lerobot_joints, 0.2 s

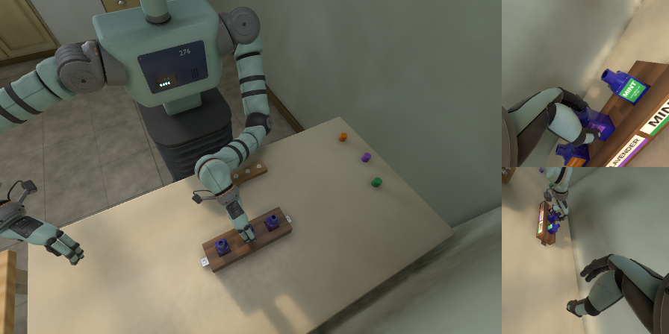R joints 5 78 10 112 107 -58 -17, 468 -389 203, 39 -3 -92, 65 71 26, 45, tips 13 10 104, 20 68 105, 5 68 105. L joints 49 1 -39 83 15 -107 79, 564 -7 75, 27 24 -93, -96 1 -27, 28, tips 13 -18 104, 19 -58 105, 5 -59 105. Torso joints 284. Base. Camera 750 -101 724, -48 26 -83, 46 89 1
{"right_j1.pos": 4.5, "right_j2.pos": 78.0, "right_j3.pos": 10.4, "right_j4.pos": 112.3, "right_j5.pos": 106.6, "right_j6.pos": -58.0, "right_j7.pos": -16.6, "right_grip.pos": 56, "right_thumb_x.pos": 12.9, "right_thumb_y.pos": 10.0, "right_thumb_z.pos": 104.3, "right_index_x.pos": 20.3, "right_index_y.pos": 68.1, "right_index_z.pos": 105.5, "right_middle_x.pos": 5.4, "right_middle_y.pos": 68.1, "right_middle_z.pos": 105.1, "left_j1.pos": 48.9, "left_j2.pos": 1.1, "left_j3.pos": -39.2, "left_j4.pos": 83.4, "left_j5.pos": 15.2, "left_j6.pos": -106.9, "left_j7.pos": 79.4, "left_grip.pos": 35, "left_thumb_x.pos": 12.9, "left_thumb_y.pos": -18.1, "left_thumb_z.pos": 104.3, "left_index_x.pos": 19.5, "left_index_y.pos": -58.2, "left_index_z.pos": 105.4, "left_middle_x.pos": 5.1, "left_middle_y.pos": -59.1, "left_middle_z.pos": 105.1, "t1.pos": 283.6, "forward.pos": 0.0, "left.pos": 0.0, "turn_left.pos": 0.0}

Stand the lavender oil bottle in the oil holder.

{"right_j1.pos": 4.5, "right_j2.pos": 78.0, "right_j3.pos": 10.4, "right_j4.pos": 112.3, "right_j5.pos": 106.6, "right_j6.pos": -58.0, "right_j7.pos": -16.6, "right_grip.pos": 57, "right_thumb_x.pos": 12.2, "right_thumb_y.pos": 9.8, "right_thumb_z.pos": 104.6, "right_index_x.pos": 20.3, "right_index_y.pos": 68.0, "right_index_z.pos": 104.7, "right_middle_x.pos": 5.3, "right_middle_y.pos": 68.2, "right_middle_z.pos": 104.9, "left_j1.pos": 48.8, "left_j2.pos": 1.1, "left_j3.pos": -39.5, "left_j4.pos": 82.6, "left_j5.pos": 14.9, "left_j6.pos": -106.3, "left_j7.pos": 79.4, "left_grip.pos": 16, "left_thumb_x.pos": 13.7, "left_thumb_y.pos": -36.2, "left_thumb_z.pos": 99.4, "left_index_x.pos": 18.6, "left_index_y.pos": -49.2, "left_index_z.pos": 103.3, "left_middle_x.pos": 4.8, "left_middle_y.pos": -50.3, "left_middle_z.pos": 102.3, "t1.pos": 283.6, "forward.pos": -0.1, "left.pos": 0.0, "turn_left.pos": 0.0}
